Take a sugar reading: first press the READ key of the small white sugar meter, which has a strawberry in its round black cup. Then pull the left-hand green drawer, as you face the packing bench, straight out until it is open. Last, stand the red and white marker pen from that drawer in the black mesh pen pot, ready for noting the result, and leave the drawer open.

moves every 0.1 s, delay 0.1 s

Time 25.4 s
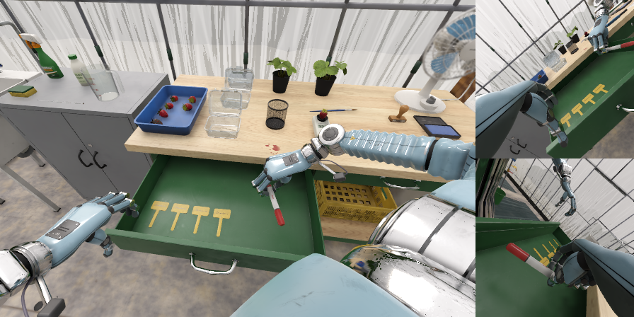C546 R525629348499600508401501484011t515574626i526601627m507602627r491562560l479561553e603553300 L428614306502600508474509404080t516459627i524363627m506363627r489362622l473359606e382554201

R502450512511500502500e510474489
R503450513511500502500r499502499l501501499
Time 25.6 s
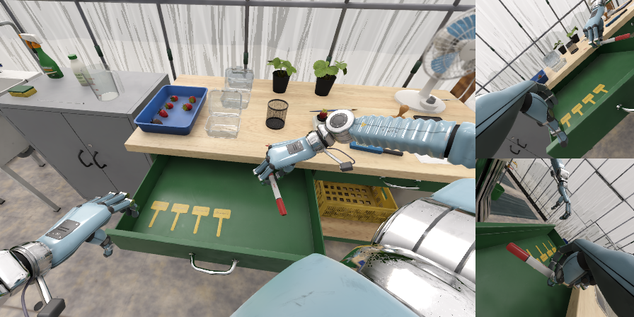C546 R526617351498599516401501485011t515574626i526601627m507601627r491562559l478562552e605545299 L428614306502600508474509404080t516459627i524363627m506363627r489362622l472359606e382554201

R503451515511501502500
R503452518512501502500
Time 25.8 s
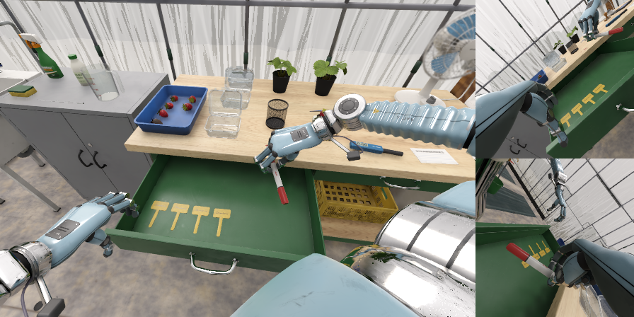C546 R526606354497597524401501485011t515574626i526601627m507601627r491563559l478562551e607540296 L428614305502600508474509404080t516459627i524363627m506363627r489362622l473359606e382554201

R504454522512500502500r499502499
R505457526513500502500
